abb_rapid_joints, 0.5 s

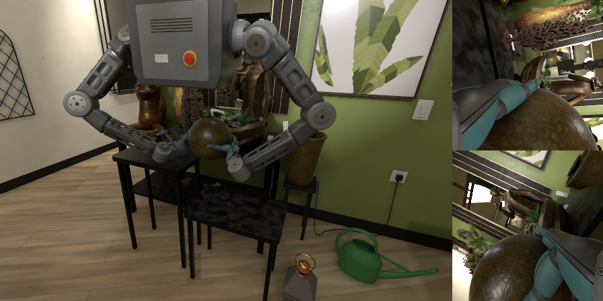R joints 18 46 -117 104 70 83 44, 158 -60 840, 27 94 20, 96 -28 1, 96, tips 16 -37 106, 23 134 104, 3 138 103, -13 135 101. L joints -39 32 -51 106 -132 -51 -113, 188 39 835, 56 -79 26, -81 -45 38, 22, tips 69 -87 87, 31 -119 116, 6 -128 123, -21 -123 115. Torso joints 376. Base. Camera -723 -411 1168, 88 31 -37, 34 -94 2
T_ROB_R: MoveAbsJ [18.0,46.3,-117.4,103.7,69.9,82.6,44.2], vmax, fine, tool0;
T_ROB_R: g_MoveTo 96.0;
T_ROB_R: Set_thumb [15.7,-36.7,105.9];
T_ROB_R: Set_index [22.8,134.0,103.7];
T_ROB_R: Set_middle [3.4,137.9,102.7];
T_ROB_R: Set_ring [-12.6,135.1,100.7];
T_ROB_L: MoveAbsJ [-38.7,32.4,-50.9,106.2,-132.0,-50.9,-112.8], vmax, fine, tool0;
T_ROB_L: g_MoveTo 21.7;
T_ROB_L: Set_thumb [69.5,-86.6,87.3];
T_ROB_L: Set_index [30.8,-118.8,116.3];
T_ROB_L: Set_middle [5.7,-127.7,122.6];
T_ROB_L: Set_ring [-20.6,-122.7,115.2];
Set_torso [376.5];
Set_base [0.0,0.0,0.0];

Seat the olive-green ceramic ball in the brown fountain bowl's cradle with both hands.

T_ROB_R: MoveAbsJ [18.5,45.3,-117.0,104.0,70.1,81.5,44.4], vmax, fine, tool0;
T_ROB_R: Set_thumb [14.8,-31.8,109.4];
T_ROB_R: Set_index [21.5,126.4,109.1];
T_ROB_R: Set_middle [3.9,128.4,108.6];
T_ROB_R: Set_ring [-12.5,129.7,104.7];
T_ROB_L: MoveAbsJ [-38.1,32.1,-52.2,106.4,-133.0,-50.1,-112.1], vmax, fine, tool0;
T_ROB_L: g_MoveTo 4.4;
T_ROB_L: Set_thumb [65.6,-88.9,86.5];
T_ROB_L: Set_index [26.8,-110.7,119.4];
T_ROB_L: Set_middle [5.8,-116.5,126.7];
T_ROB_L: Set_ring [-13.4,-91.4,125.4];
Set_base [-3.4,-158.5,1.0];
